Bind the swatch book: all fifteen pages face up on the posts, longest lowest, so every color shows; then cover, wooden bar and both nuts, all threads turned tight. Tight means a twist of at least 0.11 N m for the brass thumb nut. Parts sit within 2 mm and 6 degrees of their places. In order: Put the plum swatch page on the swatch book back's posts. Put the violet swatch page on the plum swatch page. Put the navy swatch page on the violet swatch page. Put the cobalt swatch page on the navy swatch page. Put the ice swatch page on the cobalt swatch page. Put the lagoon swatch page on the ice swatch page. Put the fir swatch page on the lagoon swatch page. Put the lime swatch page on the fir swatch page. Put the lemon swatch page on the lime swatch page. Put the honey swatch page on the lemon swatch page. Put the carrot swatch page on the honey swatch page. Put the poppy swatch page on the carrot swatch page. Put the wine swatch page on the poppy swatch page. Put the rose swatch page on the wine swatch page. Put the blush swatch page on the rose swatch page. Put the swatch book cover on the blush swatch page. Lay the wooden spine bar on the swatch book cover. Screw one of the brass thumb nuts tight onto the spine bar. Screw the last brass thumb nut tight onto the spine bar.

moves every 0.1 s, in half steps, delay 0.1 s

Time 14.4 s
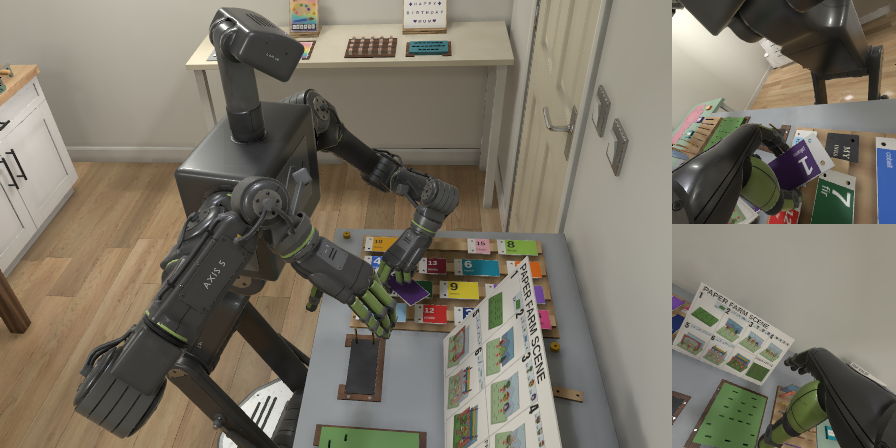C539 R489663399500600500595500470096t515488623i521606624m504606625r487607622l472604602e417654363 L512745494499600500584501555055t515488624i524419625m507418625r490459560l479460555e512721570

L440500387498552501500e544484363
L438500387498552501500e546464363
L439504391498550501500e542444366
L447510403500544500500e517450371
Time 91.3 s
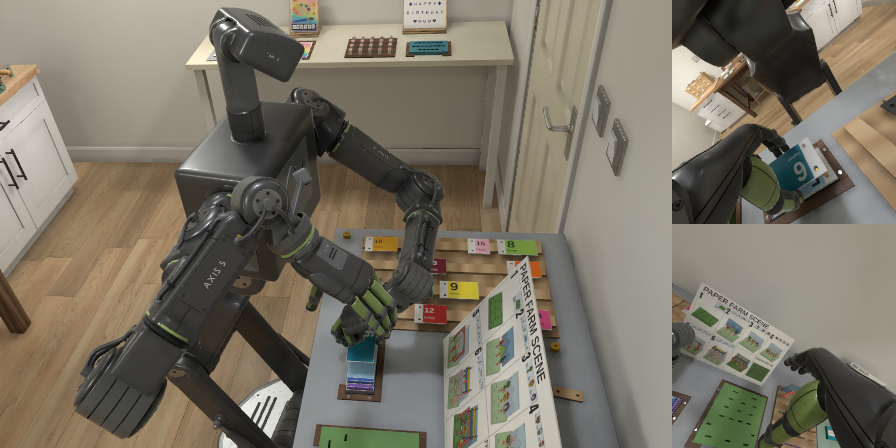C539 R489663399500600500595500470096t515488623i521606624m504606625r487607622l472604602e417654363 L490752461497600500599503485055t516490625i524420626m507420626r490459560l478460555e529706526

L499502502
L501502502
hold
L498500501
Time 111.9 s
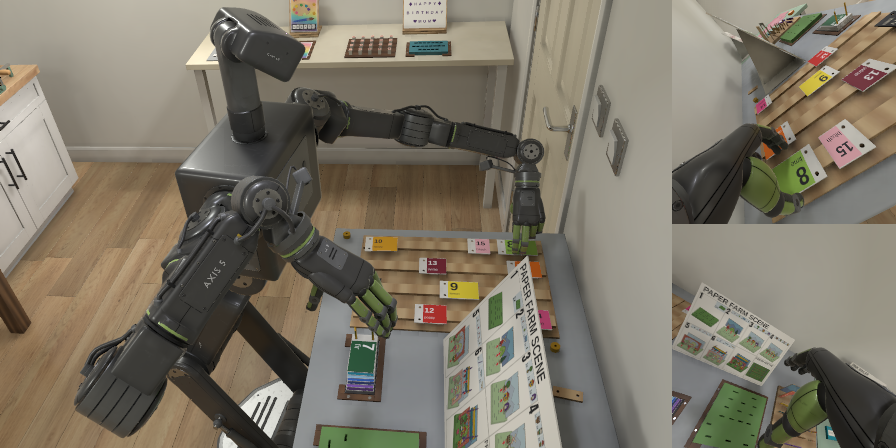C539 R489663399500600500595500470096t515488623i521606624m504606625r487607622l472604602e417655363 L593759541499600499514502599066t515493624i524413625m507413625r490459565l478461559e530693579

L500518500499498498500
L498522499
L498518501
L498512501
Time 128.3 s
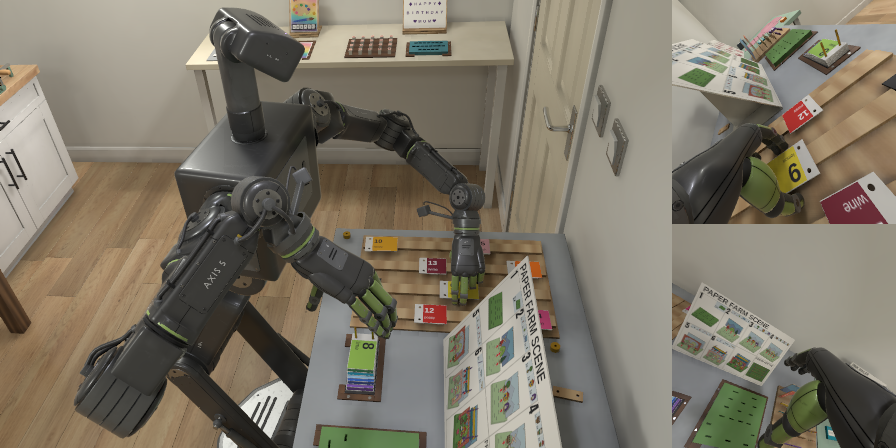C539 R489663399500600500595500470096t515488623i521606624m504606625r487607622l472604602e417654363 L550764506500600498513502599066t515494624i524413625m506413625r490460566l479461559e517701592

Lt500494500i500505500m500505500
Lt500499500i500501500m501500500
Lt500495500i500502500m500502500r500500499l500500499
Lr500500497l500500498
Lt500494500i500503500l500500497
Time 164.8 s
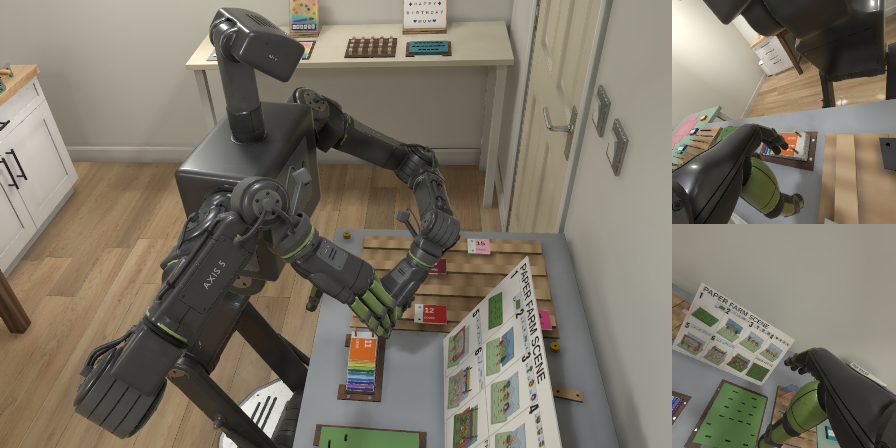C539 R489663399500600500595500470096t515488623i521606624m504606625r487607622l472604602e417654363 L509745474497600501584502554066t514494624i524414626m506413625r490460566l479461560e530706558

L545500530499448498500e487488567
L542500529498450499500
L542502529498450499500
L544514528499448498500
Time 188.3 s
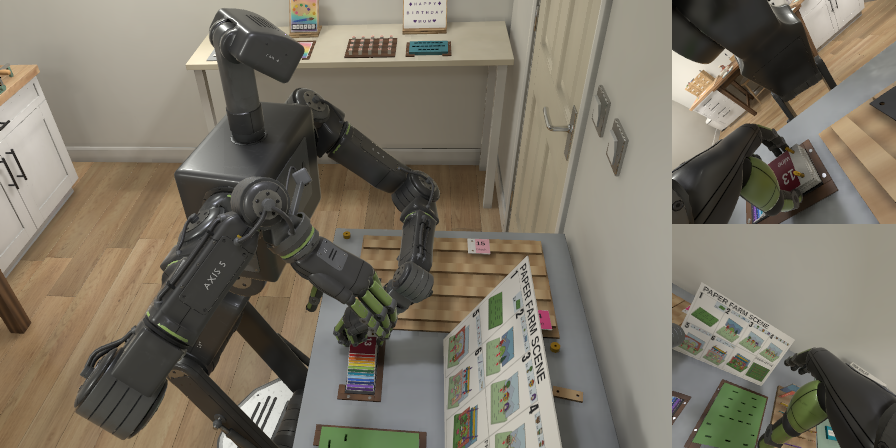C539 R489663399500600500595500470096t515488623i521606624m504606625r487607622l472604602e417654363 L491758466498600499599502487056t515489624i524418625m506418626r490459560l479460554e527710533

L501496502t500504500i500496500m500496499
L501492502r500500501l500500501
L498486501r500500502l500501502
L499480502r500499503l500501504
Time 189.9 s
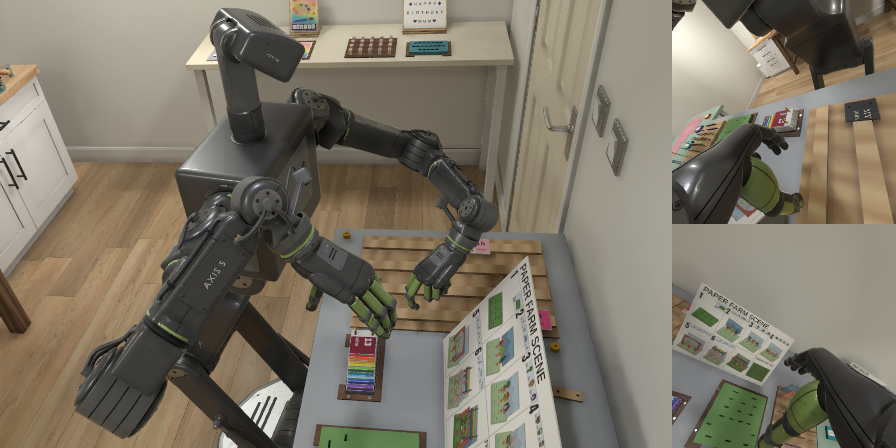C539 R489663399500600500595500470096t515488623i521606624m504606625r487607622l472604602e417655363 L529745483498600498588503547065t514493624i524413625m506413625r490460566l479461559e533700565

L613498526499448498500
L615500513501448498500
L614504496502448499500
L610510483500450500500e517490461
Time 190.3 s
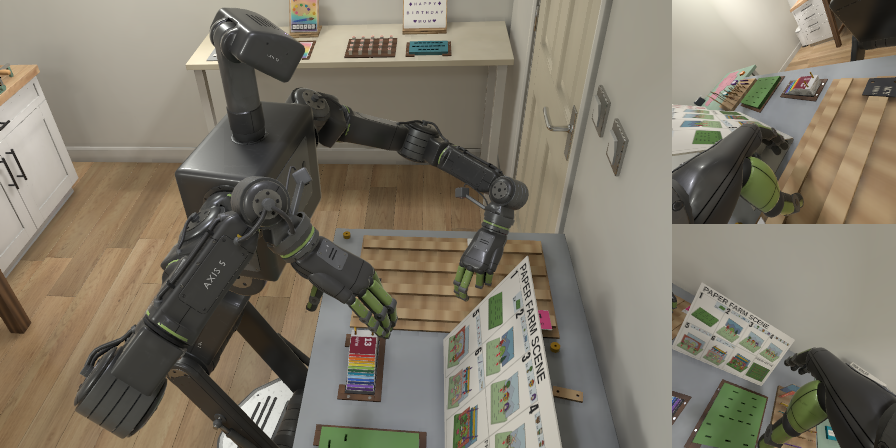C539 R489663399500600500595500470096t515488623i521606624m504606625r487607622l472604602e417655363 L558746491498600498559503580065t514493624i524413625m506413625r490460566l479461559e532697569

L606522470499454498500e520492444
L597536460501458498500
L578542459501466498500
L558540463499474498500
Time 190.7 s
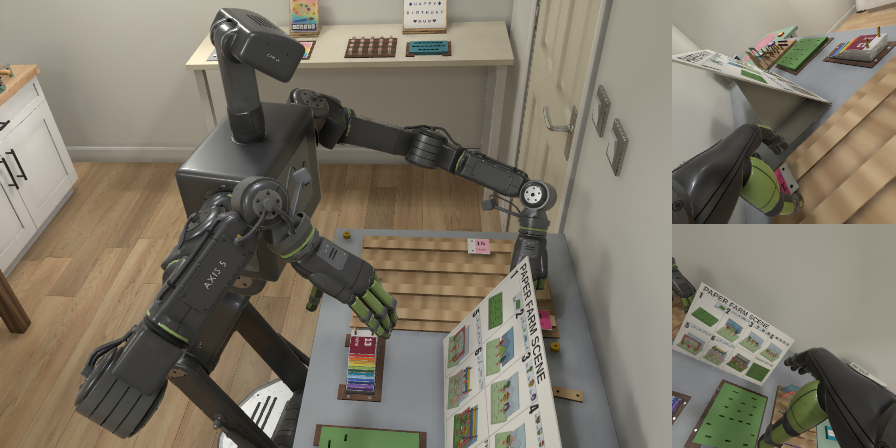C539 R489663399500600500595500470096t515488623i521606624m504606625r487607622l472604602e417655363 L581751485498600498528502596065t514493624i524413625m506413625r490460566l479461559e536696557

L534532475499484498500
L515520487501494496500
L503508495501498496500
hold
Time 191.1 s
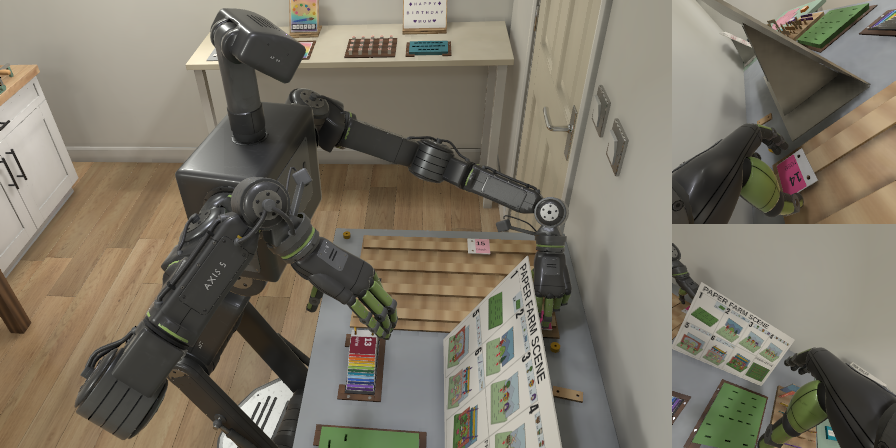C539 R489663399500600500595500470096t515488623i521606624m504606625r487607622l472604602e417655363 L590758479499600498514502599065t514493624i524413625m506413625r490460566l479461559e537696546

hold
hold
hold
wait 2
L498498501
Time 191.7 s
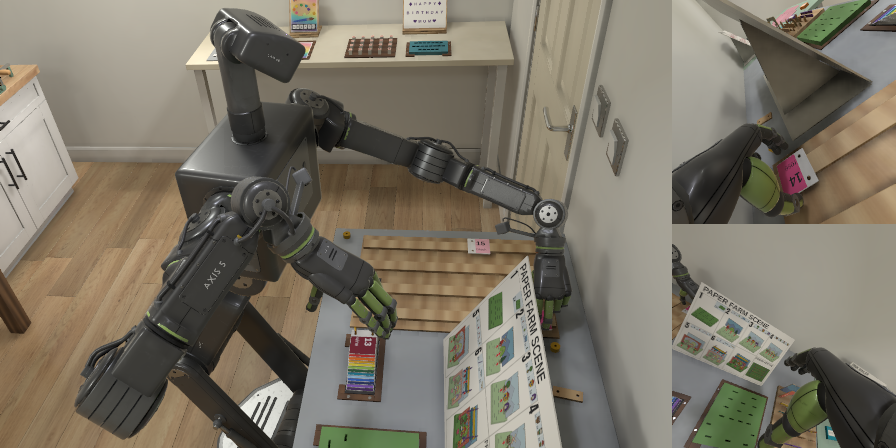C539 R489663399500600500595500470096t515488623i521606624m504606625r487607622l472604602e417655363 L590759479500600499514501599065t514493624i524413625m506413625r490460566l479461559e537697546

hold
hold
hold
L499506502
L498516501500498500500
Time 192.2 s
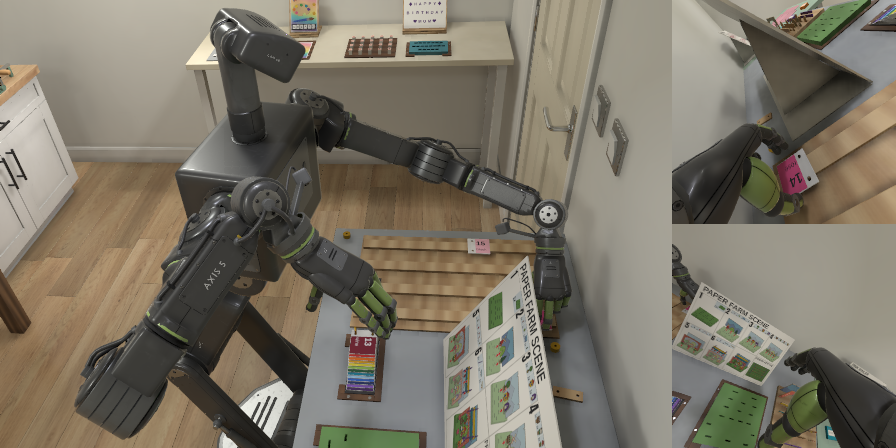C539 R489663399500600500595500470096t515488623i521606624m504606625r487607622l472604602e417655363 L590759479500600499514501599065t514493624i524413625m506413625r490460566l479461559e537697545

L498522501
L498520501
L499512502
L499506502
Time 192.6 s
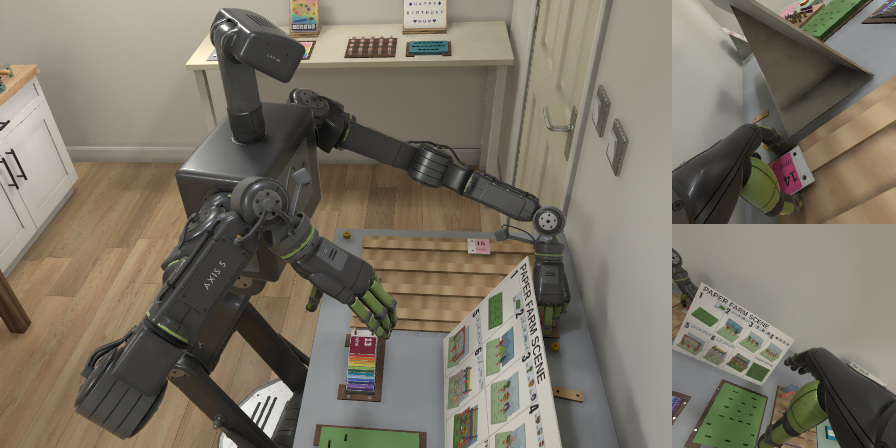C539 R489663399500600500595500470096t515488623i521606624m504606625r487607622l472604602e417655363 L590764479500600499513501599065t514493624i524413625m506413625r490460566l479461559e536698543

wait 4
L499498502
L499500502
hold
L499498502t501500500
hold
hold
hold
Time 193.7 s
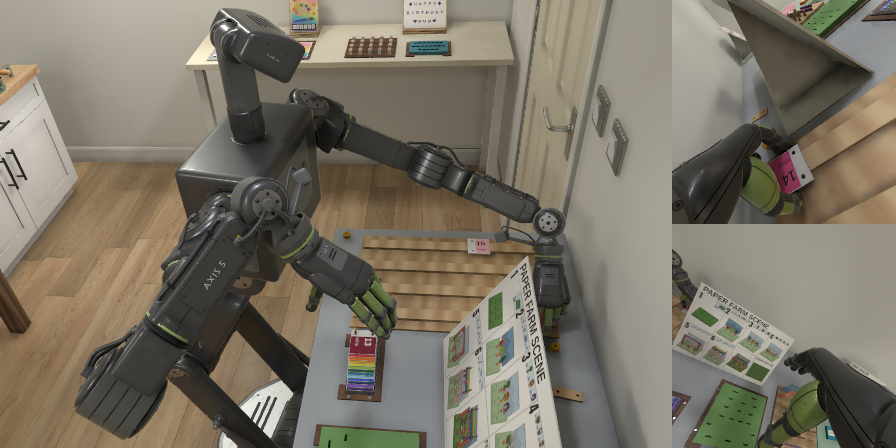C539 R489663399500600500595500470096t515488623i521606624m504606625r487607622l472604602e417655363 L590764479500600499513501599065t515493624i524413625m506413625r490460566l479461559e536698542

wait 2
Lt500495500i500505500m500505500
hold
Lt500495500i500505500m500505500
Lt500499500i500500499m500501500
Lt500495500i500502500m500502500r500500499l500500499
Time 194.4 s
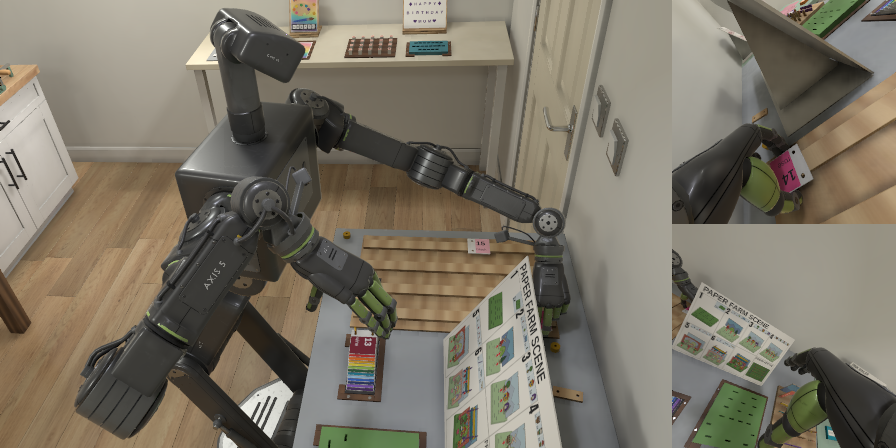C539 R489663399500600500595500470096t515488623i521606624m504606625r487607622l472604602e417655363 L590764479500600499513501599057t515490624i524418625m506418625r490460566l479461559e536698542

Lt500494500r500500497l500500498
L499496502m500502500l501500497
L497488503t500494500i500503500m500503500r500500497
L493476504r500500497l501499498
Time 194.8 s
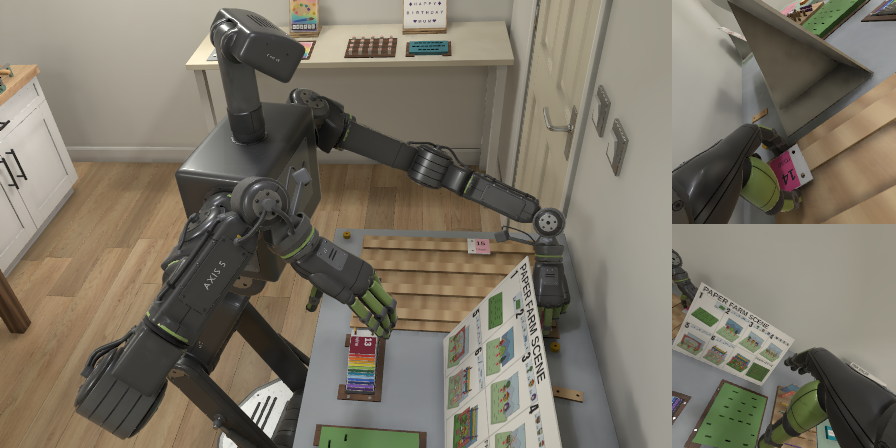C539 R489663399500600500595500470096t515488623i521606624m504606625r487607622l472604602e417655363 L590764479500600499513501599055t515488624i524418625m506418625r490460563l479461557e536698542

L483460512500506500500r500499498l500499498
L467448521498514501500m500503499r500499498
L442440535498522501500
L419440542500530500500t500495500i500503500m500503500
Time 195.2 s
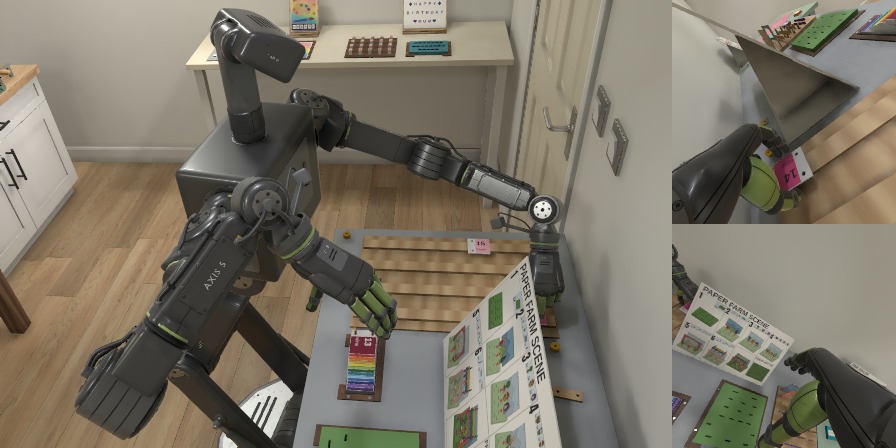C539 R489663399500600500595500470096t515488623i521606624m504606625r487607622l472604602e417655363 L585755481500600498520502598050t515485624i524421625m506420625r490459561l479460555e536698550

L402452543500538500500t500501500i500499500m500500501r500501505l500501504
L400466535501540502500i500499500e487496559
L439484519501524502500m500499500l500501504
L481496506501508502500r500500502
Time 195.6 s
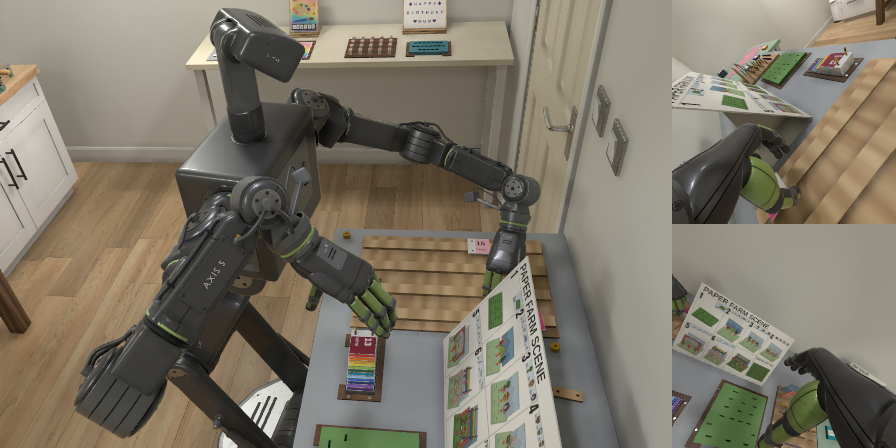C539 R489663399500600500595500470096t515488623i521606624m504606625r487607622l472604602e417655363 L565746489500600499545501589049t515485624i524421625m506421626r490460565l479461558e533697567

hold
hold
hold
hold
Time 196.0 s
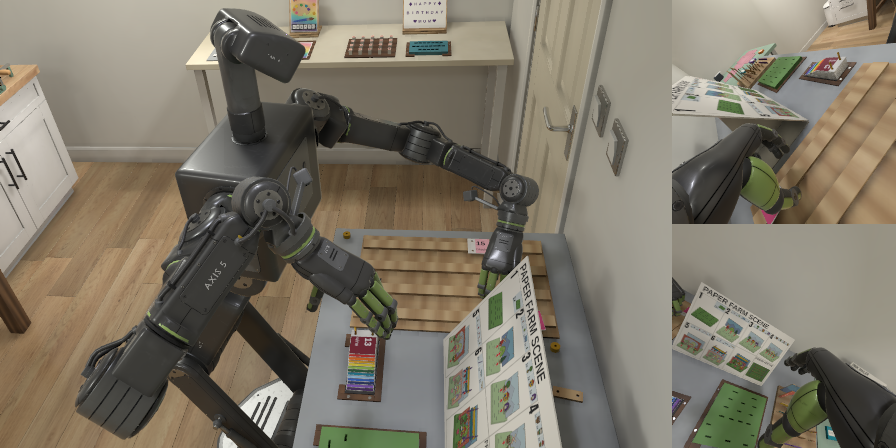C539 R489663399500600500595500470096t515488623i521606624m504606625r487607622l472604602e417655363 L565746489500600499546501589050t515485624i524421625m506421625r490460566l479461559e533697568

L509498503500496500500t500508500i500493500m500492500
L526498503500490500500
L548498492500480500500i500494500m500494500
L564500478500472500500
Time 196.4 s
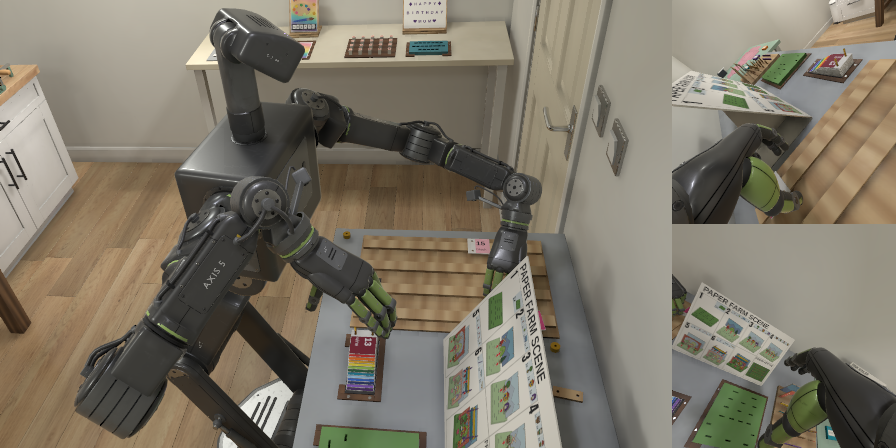C539 R489663399500600500595500470096t515488623i521606624m504606625r487607622l472604602e417655363 L569746489499600499541501591063t515492624i524415625m506414625r490460566l479461559e534697567

L575512466500468500500
L576524460498468499500
L563538466499474498500
L545544476499484498500
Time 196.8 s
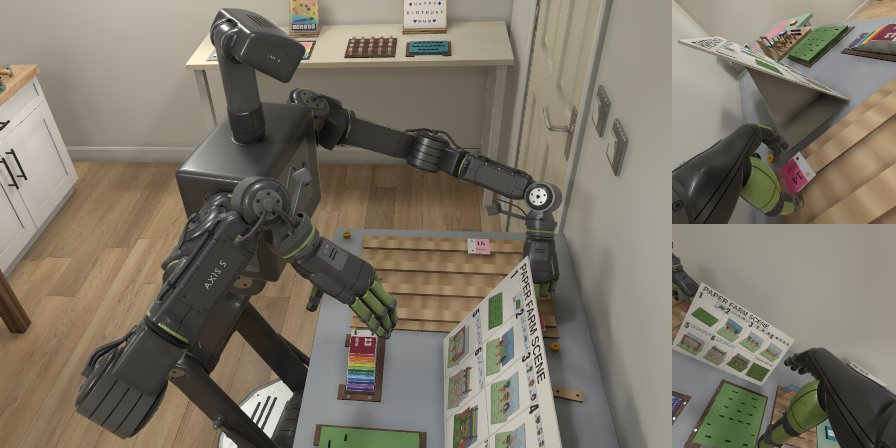C539 R489663399500600500595500470096t515488623i521606624m504606625r487607622l472604602e417655363 L585750482499600498519502598065t515493624i524413625m506413625r490460566l479461559e537696556

L526538488499490498500
L511524496
L502512501
hold
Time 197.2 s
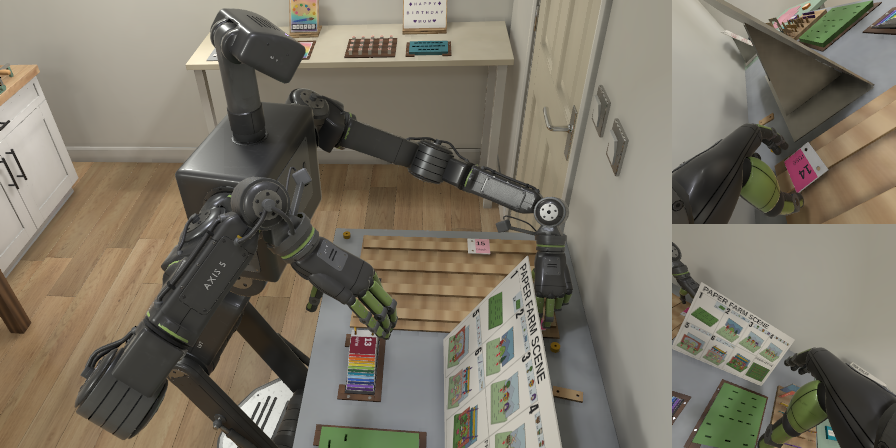C539 R489663399500600500595500470096t515488623i521606624m504606625r487607622l472604602e417655363 L590758479500600498513502599065t515493624i524413625m506413625r490460566l479461559e537697546

hold
hold
L484506501500488500500
L468514499500478500500
L473516500
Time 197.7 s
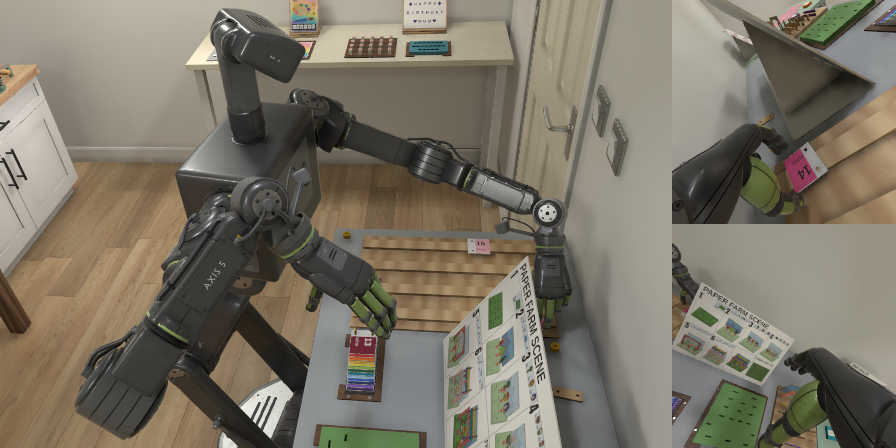C539 R489663399500600500595500470096t515488623i521606624m504606625r487607622l472604602e417655363 L589758479500600499510501600065t515493624i524413625m506413625r490460566l479461559e536698548

L489514499
L498516501500498500500
L500518500
L501512502
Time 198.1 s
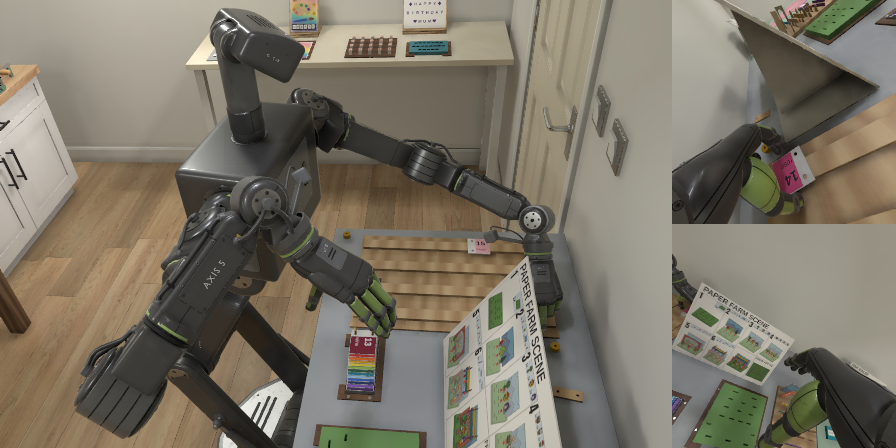C539 R489663399500600500595500470096t515488623i521606624m504606625r487607622l472604602e417655363 L586762478500600499503501600065t515493624i524413625m506413625r490460566l479461559e534702551

L499504502
L497500503
hold
L499500502
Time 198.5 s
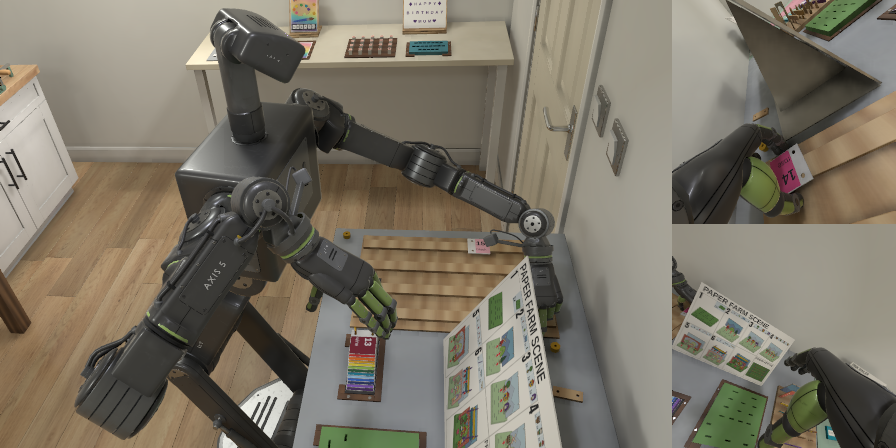C539 R489663399500600500595500470096t515488623i521606624m504606625r487607622l472604602e417655363 L586764478500600499502501600065t515493624i524413625m506413625r490460566l479461559e534702550

hold
Lt501494500i500505500m500505500
Lt500494500
L499498502i500505500m500505500
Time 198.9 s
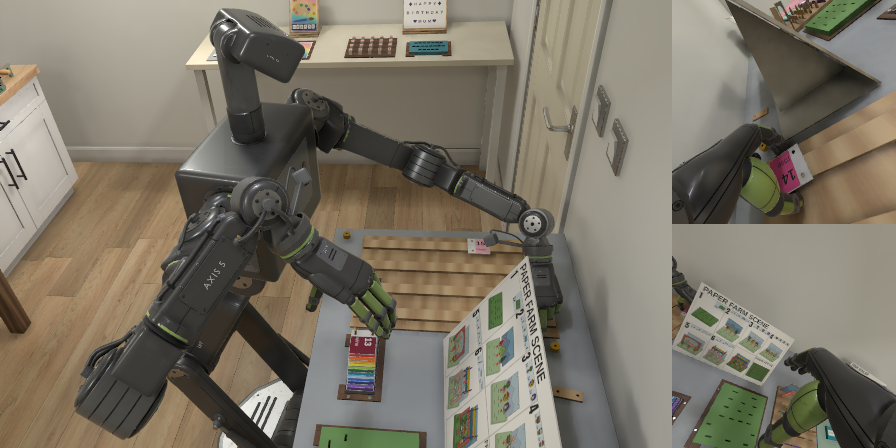C539 R489663399500600500595500470096t515488623i521606624m504606625r487607622l472604602e417655363 L586764478500600499502501600064t515493624i524414625m506414625r490460566l479461559e534702550

Lt500495500i500504500m500500499
Li500501500m500502499r500500499
Lt500495500i500501500m500503499r500500497l501499498
Lt500495500i500502500m500503500
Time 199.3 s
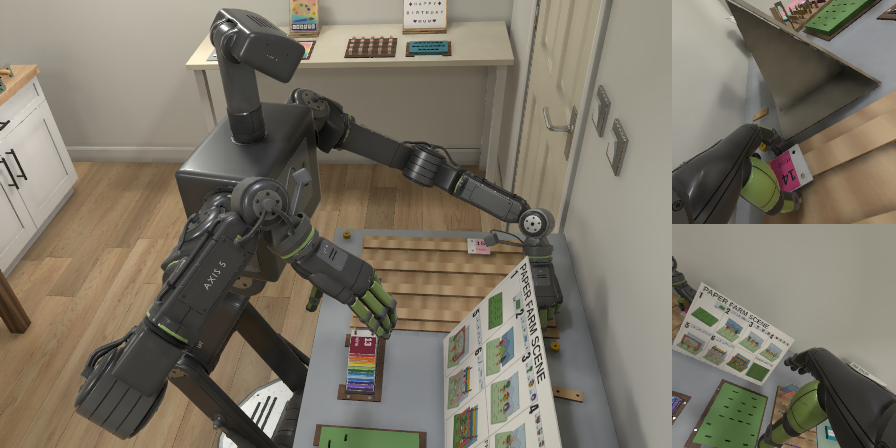C539 R489663399500600500595500470096t515488623i521606624m504606625r487607622l472604602e417655363 L586764478500600499503501600057t515489624i524419625m506415625r490460566l479461559e534702550

L498490501i499503500m500503500r500500497l501500497e504492505
L494480502498502501500i499504500r500500497l500500498
L486462510498506499500t501495500l500500498
L473448521500512500500r499499498l500499498
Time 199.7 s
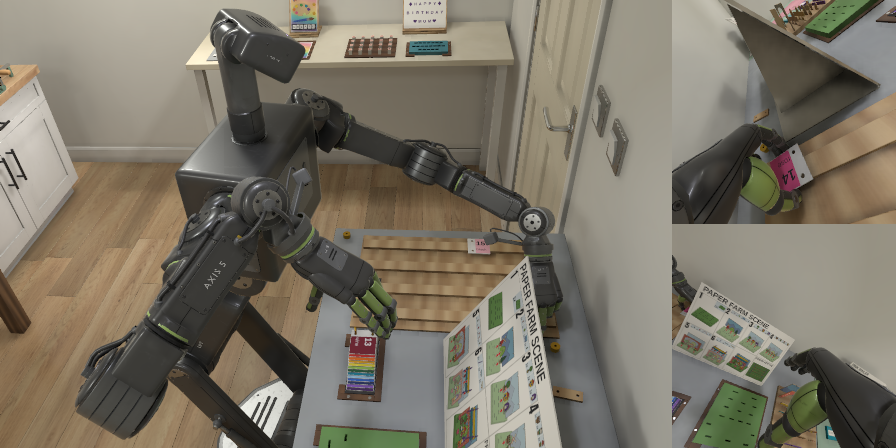C539 R489663399500600500595500470096t515488623i521606624m504606625r487607622l472604602e417655363 L586763478500600499503501600055t515488624i523419626m506418625r491460562l479461556e534701552

L450440534500524500500
L427438543500534500500
L410450547500542500500
R499498502 L397462540501548502500e487490554
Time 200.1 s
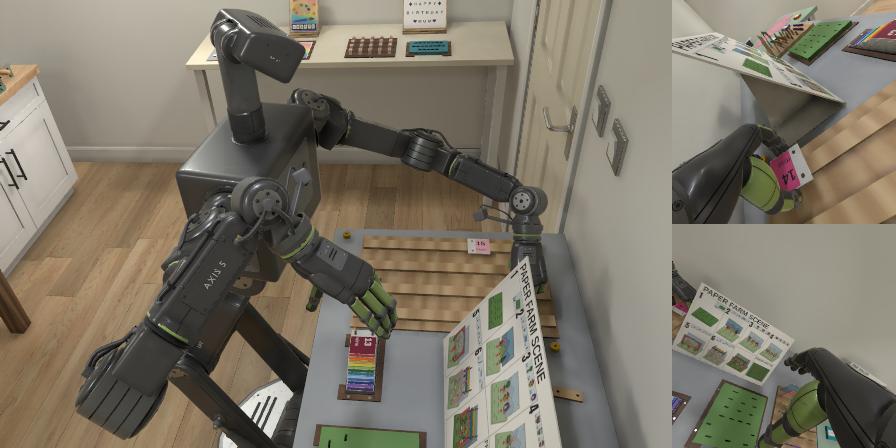C539 R489663399500600500595500470096t515488623i521606624m504606625r487607622l472604602e417655363 L576751485500600499520501598055t515488625i523419626m506418625r490459560l479460555e534699564

L389480528501554502500e488494537
L385492512501556502500e491502519
L385498493501556502500
L387500478501556502500
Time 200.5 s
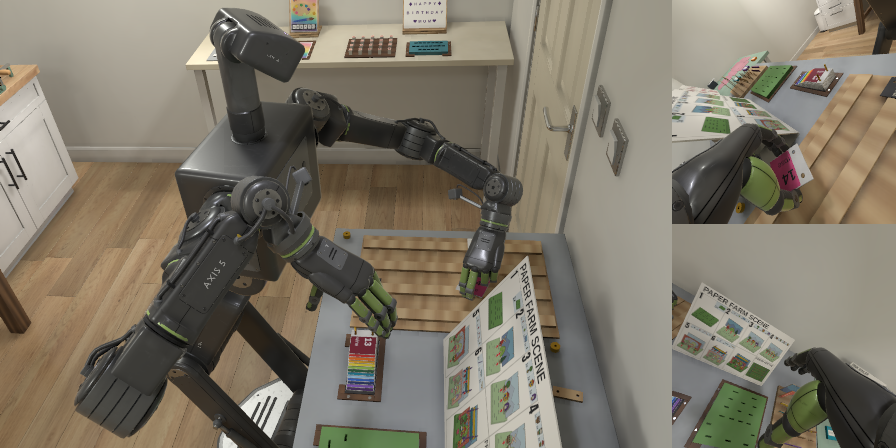C539 R489663399500600500595500470096t515488623i521606624m504606625r487607622l472604602e417655363 L552745490500600498555501584055t515488625i523419626m506418625r490459560l479460555e531698573

L388500461501556502500
L387500447501556502500
L390498435501556502500t499495500i500503500r500499499
L393500432500554500500
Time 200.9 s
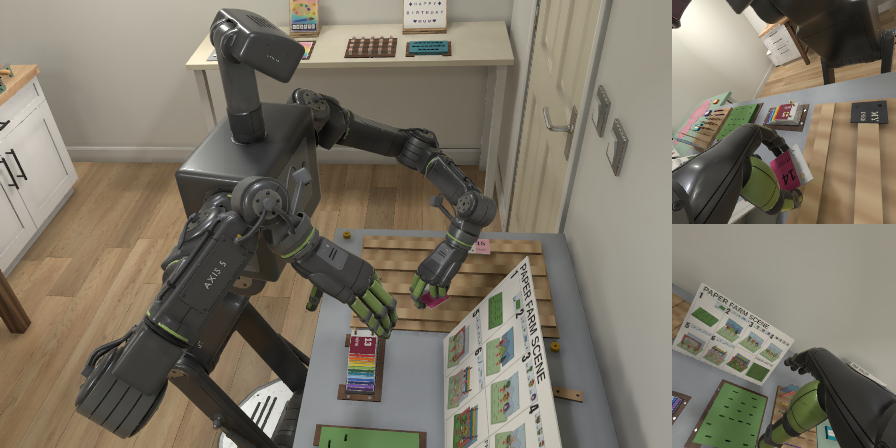C539 R489663399500600500595500470096t515488623i521606624m504606625r487607622l472604602e417655363 L528745483499600499585501553055t515488625i523419626m506418625r490459560l479460555e532702564

L395502430500554500500
L396504434500552500500
L404508448500550500500e490506399
L414512459500546500500e485504410
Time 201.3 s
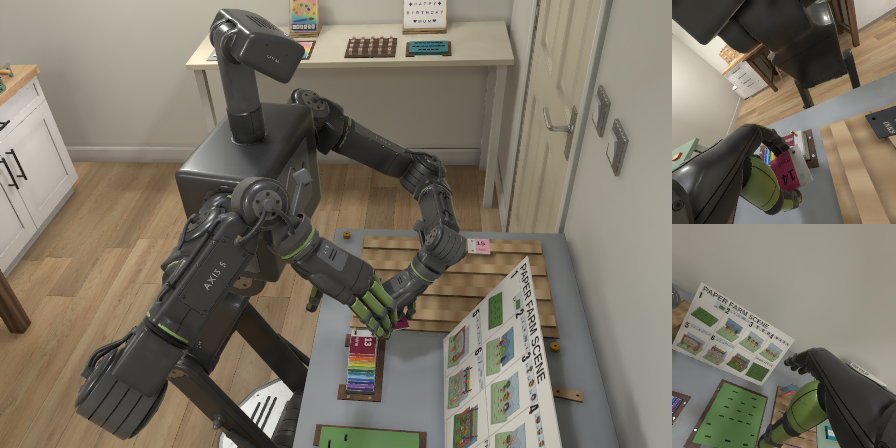C539 R489663399500600500595500470096t515488623i521606624m504606625r487607622l472604602e417655363 L505746467499600500599501516055t514488625i524419626m506418625r490459559l479460554e532705541

L440512475501532502500
L460512487501520502500
L480506496498510501500
hold
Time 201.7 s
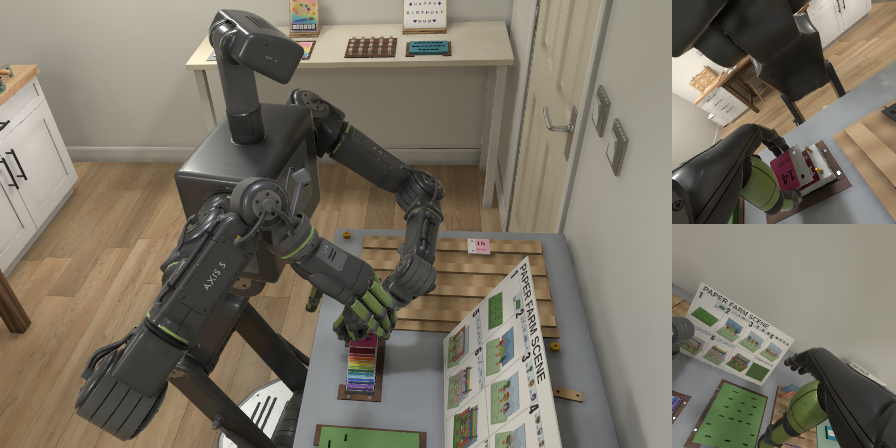C539 R489663399500600500595500470096t515488623i521606624m504606625r487607622l472604602e417655363 L491749461498600501599502489055t514488625i524419626m506418625r490459559l479460554e529706527

Lt501495500
hold
L499498502
hold
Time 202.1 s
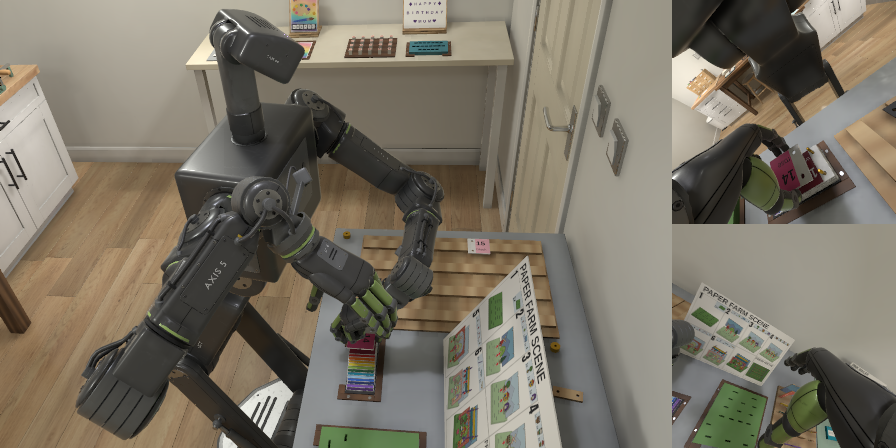C539 R489663399500600500595500470096t515488623i521606624m504606625r487607622l472604602e417655363 L490749460499600500599502488055t514488625i524419626m506418625r490459559l479460554e529707526

hold
hold
hold
L499500504
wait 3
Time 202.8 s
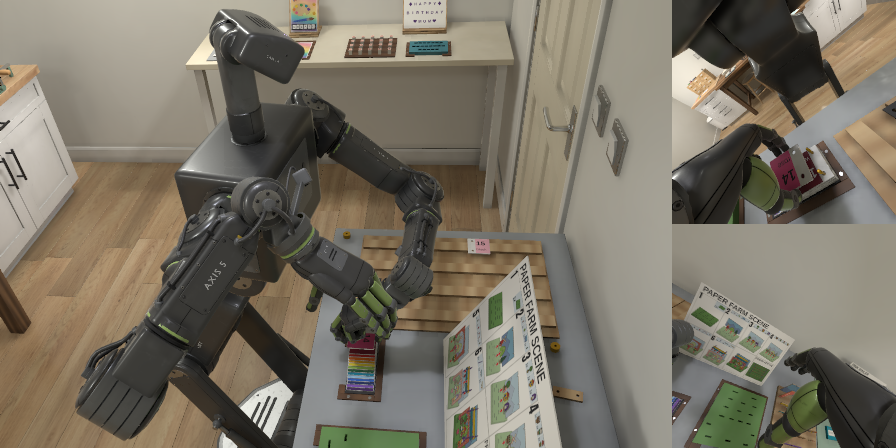C539 R489663399500600500595500470096t515488623i521606624m504606625r487607622l472604602e417655363 L490750461498600500599502488055t514488625i524419626m506418625r490459559l479460554e529707527

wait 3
L501502516
L502506529500498500500
L502508529
L502506520
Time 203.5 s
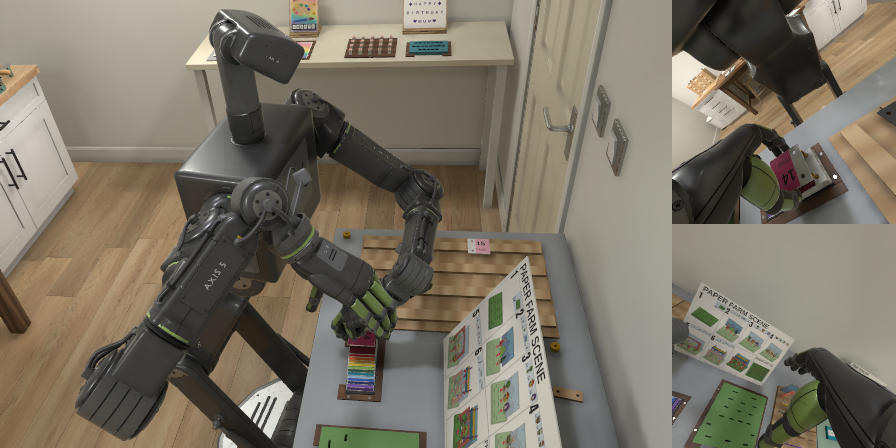C539 R489663399500600500595500470096t515488623i521606624m504606625r487607622l472604602e417655363 L491751464498600500599502489055t514488625i524419626m506418625r490459559l479460554e529707530

L501506510
L499506504
L499504502
hold
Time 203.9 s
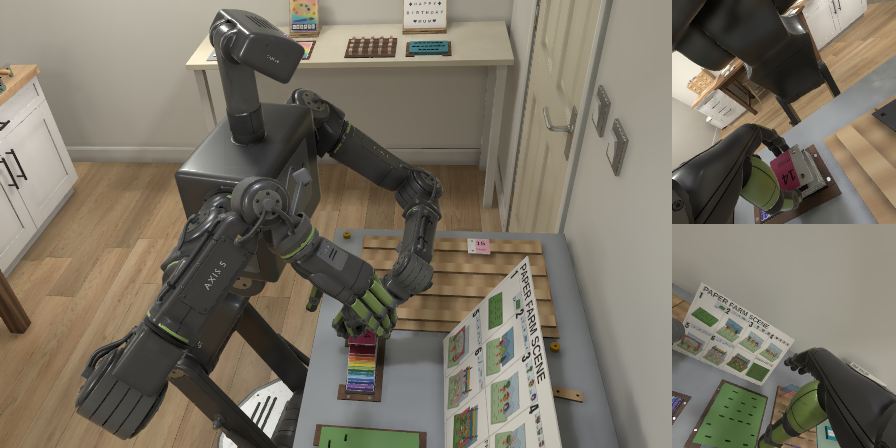C539 R489663399500600500595500470096t515488623i521606624m504606625r487607622l472604602e417655363 L491752466498600500599502489055t514488625i524419626m506418625r490459559l479460554e529708532

L501500502
hold
L498500501t502495500m499502500
L496500501
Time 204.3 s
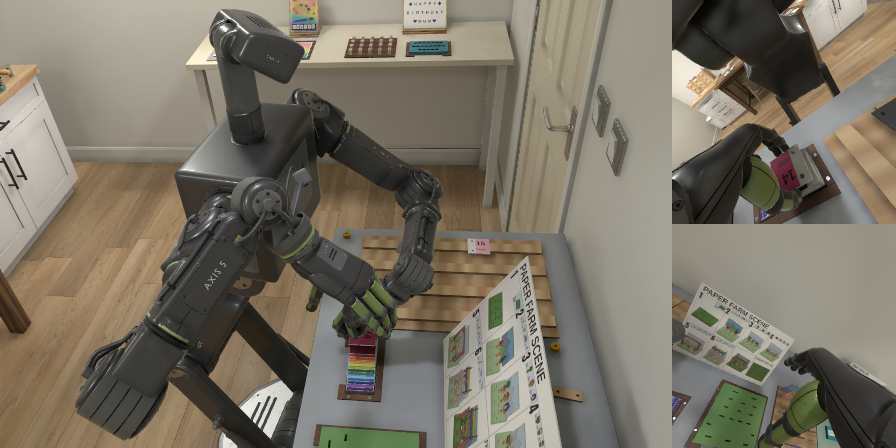C539 R489663399500600500595500470096t515488623i521606624m504606625r487607622l472604602e417655363 L491753466498600500599502489055t514488625i524419626m506418625r490459559l479460554e529708532

L499502502
hold
L499502504
L499502502t500495500
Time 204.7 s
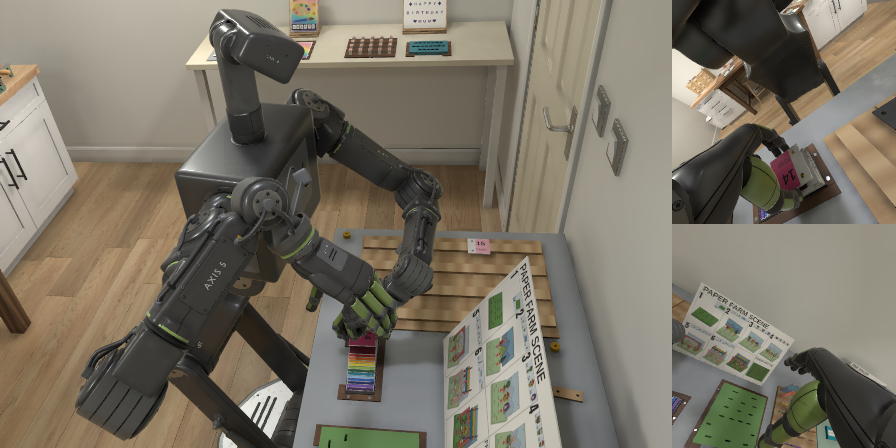C539 R489663399500600500595500470096t515488623i521606624m504606625r487607622l472604602e417655363 L491753466498600500599502489055t516488625i524419626m506418625r490459559l479460554e529708532

hold
hold
hold
L499506502
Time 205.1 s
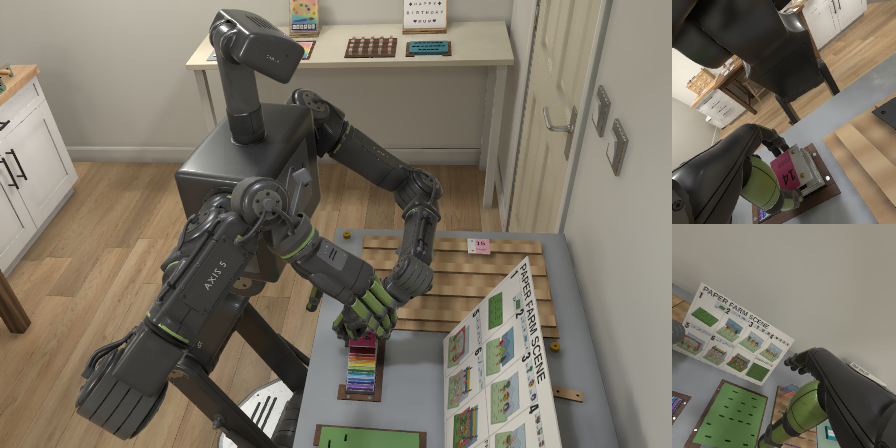C539 R489663399500600500595500470096t515488623i521606624m504606625r487607622l472604602e417655363 L491754466498600500599502489055t515488625i524419626m506418625r490459559l479460554e529709532

L499514502
L499518502t499495499m501501500
L499516502
L499508502
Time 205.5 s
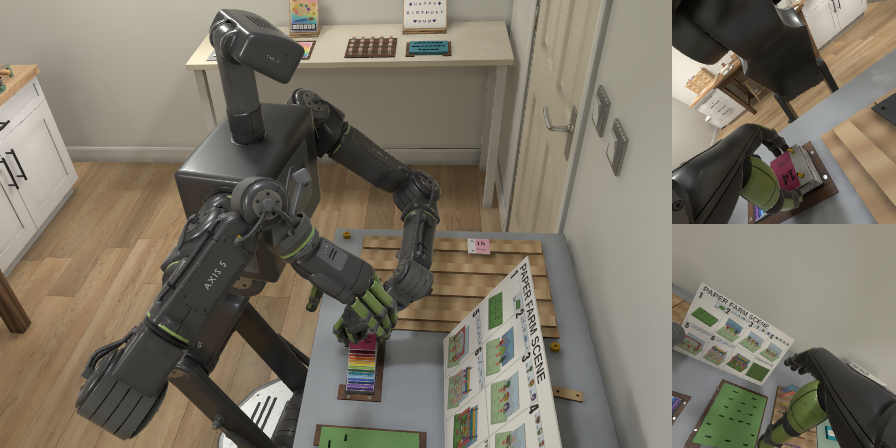C539 R489663399500600500595500470096t515488623i521606624m504606625r487607622l472604602e417655363 L491757466498600500599502489055t515488625i524419626m506418625r490459559l479460554e528710532

hold
hold
L499500502t500498500i500502500
Lt500500501i500501500m499500500
Lt500502500i500498500m500498500
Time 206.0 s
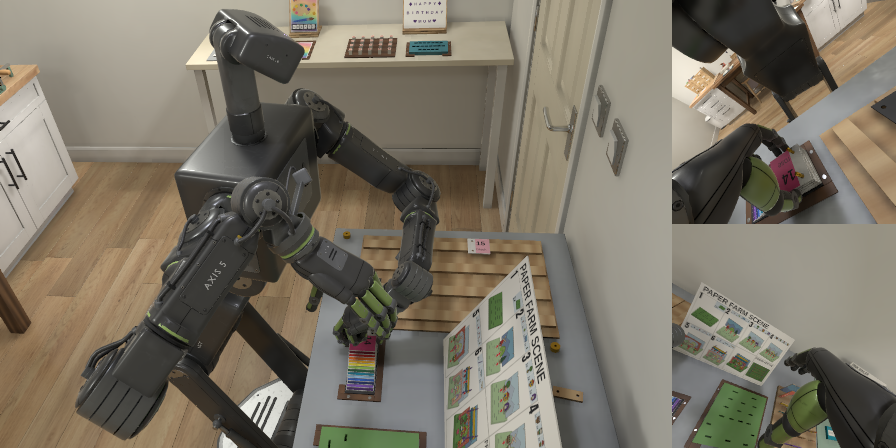C539 R489663399500600500595500470096t515488623i521606624m504606625r487607622l472604602e417655363 L491758466498600500599502489055t514488624i524419626m507418625r490459559l479460554e528710532

L501498502t500504500i500495500m500495500
L501496502
L499492502r500500502l500500501
L499486502t501501500l500501502
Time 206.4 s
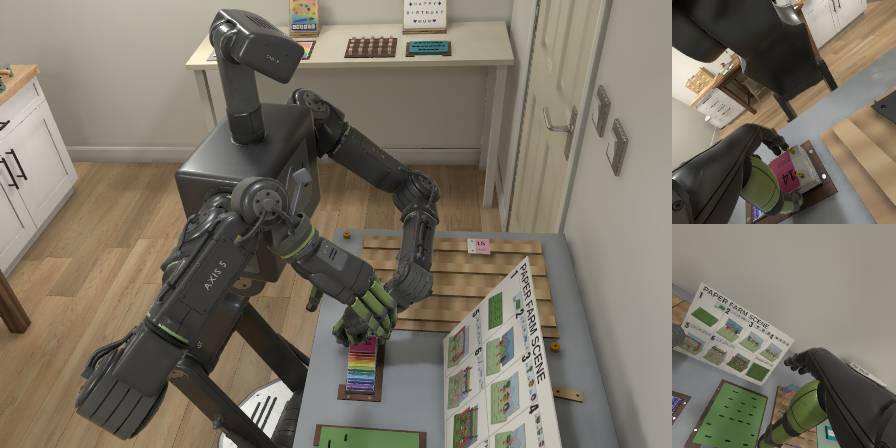C539 R489663399500600500595500470096t515488623i521606624m504606625r487607622l472604602e417655363 L491758466498600500599502489063t514492624i524415626m506414625r490459559l479460554e528710532

L499478502498498501500i500499500l500501504
L502466506r500500502l501501503
L510454512500494500500r500500502
L526456530500484500500r500500502l500500502
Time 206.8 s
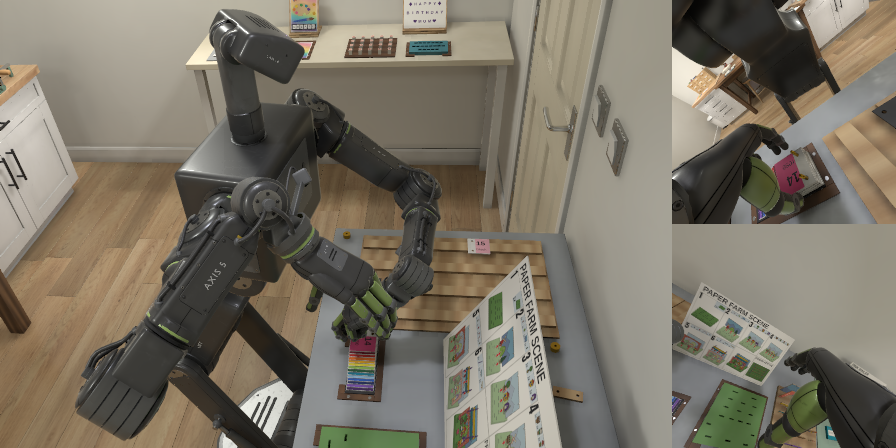C539 R489663399500600500595500470096t515488623i521606624m504606625r487607622l472604602e417655363 L492753466498600499599502490065t515493624i524414626m506413625r490459562l478461558e529709533

L544464549500474500500r500500502
L565478568500464500500r500500502l500500501
L580490582500456500500
L586496589500452500500r500501501
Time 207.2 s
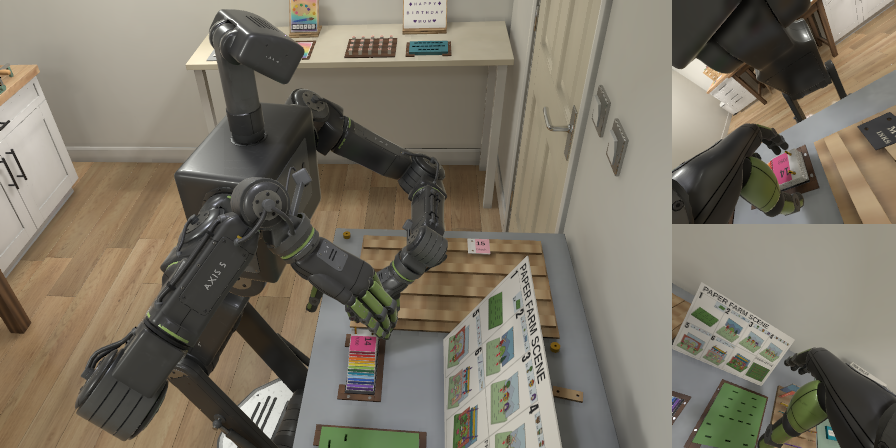C539 R489663399500600500595500470096t515488623i521606624m504606625r487607622l472604602e417655363 L501746475498600499600502508065t515493624i524413626m506413625r490459565l478461560e532706548

L588498590500450500500r500501501e486470624
L586500591500450500500
L586498591500450500500
L586498591500452500500
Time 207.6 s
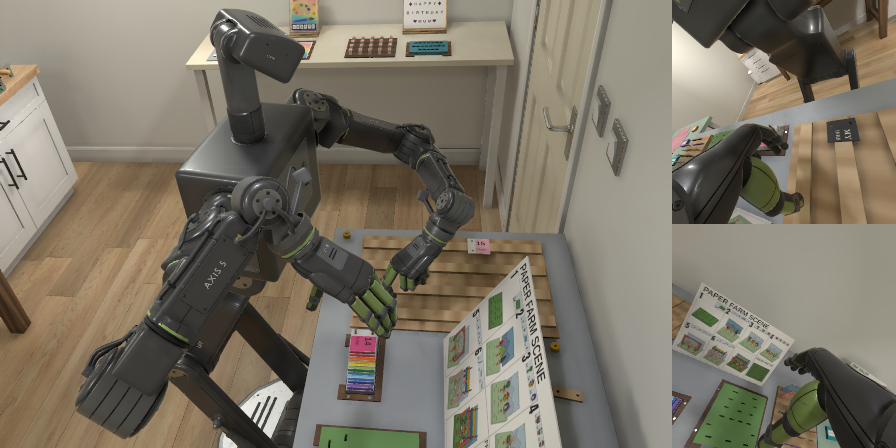C539 R489663399500600500595500470096t515488623i521606624m504606625r487607622l472604602e417655363 L521746495498600499590502545065t515493624i524413626m506413625r490460566l479461560e529700575

L588498590500452500500
L588498590500450500500
L588500588502450499500
L588502588502452499500
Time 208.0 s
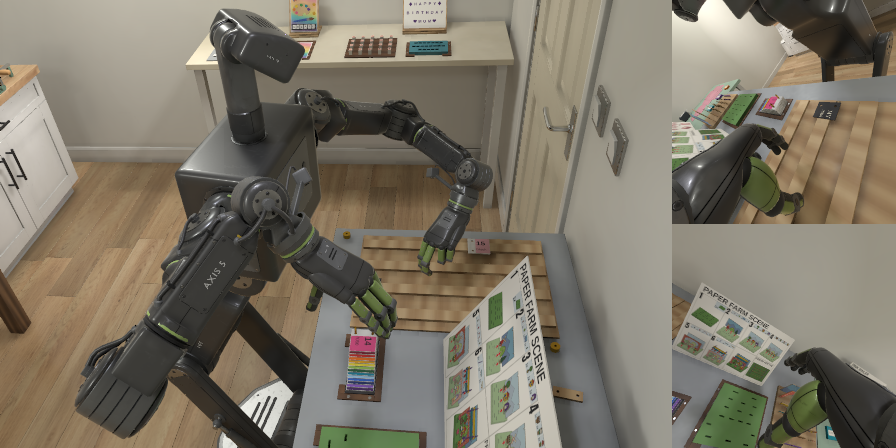C539 R489663399500600500595500470096t515488623i521606624m504606625r487607622l472604602e417655363 L540745514498600498567502574065t515493624i524413626m506413625r490460566l479461560e521693593

L585504587500452500500e476472537
L583516586499452498500e482476529
L576530577499458498500
L561544563500466500500
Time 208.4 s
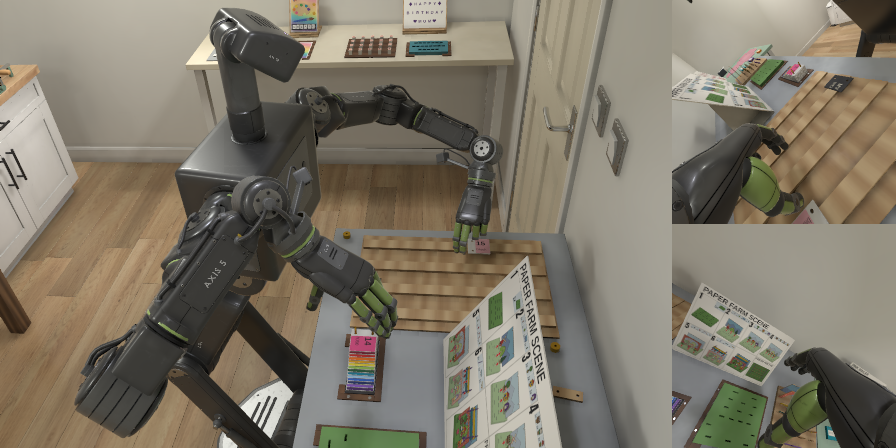C539 R489663399500600500595500470096t515488623i521606624m504606625r487607622l472604602e417655363 L560747533499600498535502594065t515493624i524413626m506413625r490460566l479461560e515687602

L546546547502474499500
L525538528502484499500
L512522513501492498500
L504510505
